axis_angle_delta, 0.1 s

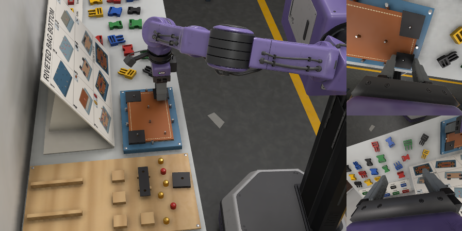R 598 -266 1104, 0 0 -100, 0 100 0, 94. L 497 -14 891, 0 0 -100, 8 -100 0, 45. Base. Camera 510 1043 1848, -3 -70 -71, -100 4 1

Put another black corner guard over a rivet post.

right position: 0.0 0.0 0.0
left position: 0.0 0.0 -0.5; gripper: 3.4
base: 0.0 0.0 0.0
